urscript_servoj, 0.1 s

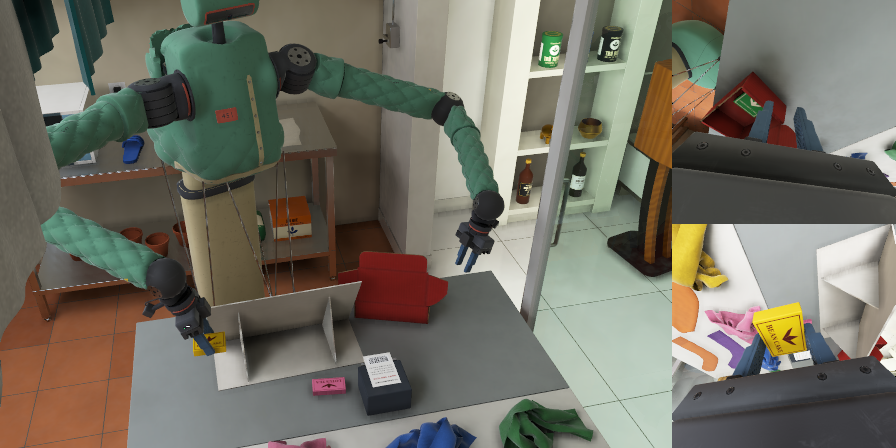R joints 97 66 -111 102 101 -59 -37, 777 -409 1078, 13 30 -95, -92 38 0, 54. L joints 56 59 -69 92 89 -77 -65, 767 413 945, -8 -28 -96, 100 -5 -6, 30. Torso joints 847. Base. Camera 1891 -748 2138, -71 44 -55, 54 84 -2
servoj([1.6856, 1.1438, -1.9347, 1.7720, 1.7604, -1.0245, -0.6400]) # right
rq_move(131) # right
servoj([0.9721, 1.0373, -1.2029, 1.6008, 1.5614, -1.3432, -1.1386]) # left
rq_move(185) # left
set_torso([0.847])
set_base([0.000, 0.000, 0.0000])

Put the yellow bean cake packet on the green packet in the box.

servoj([1.7359, 1.1467, -1.9434, 1.9106, 1.6616, -1.0169, -0.3263]) # right
rq_move(136) # right
servoj([0.9707, 1.0362, -1.2035, 1.5990, 1.5605, -1.3418, -1.1395]) # left
